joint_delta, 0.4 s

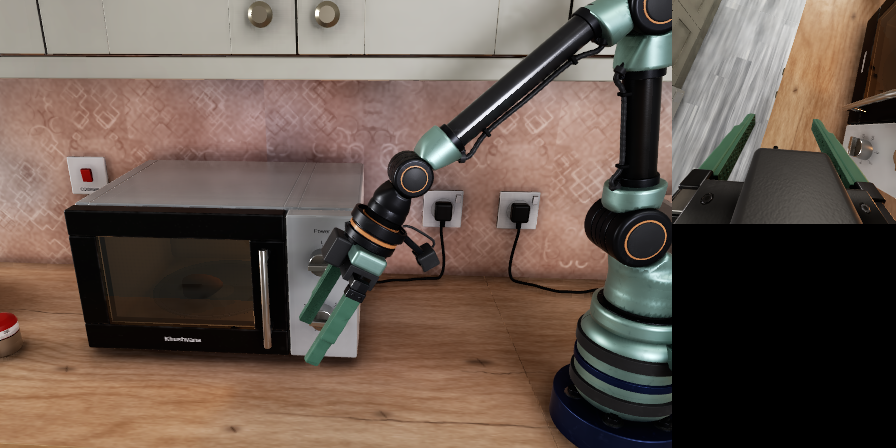R joints -9 1 130 19 -4, 423 64 130, 49 7 -87, 20 -98 3, 80. Camera 352 642 490, 7 -94 -35, -100 -7 0

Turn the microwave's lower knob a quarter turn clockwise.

done
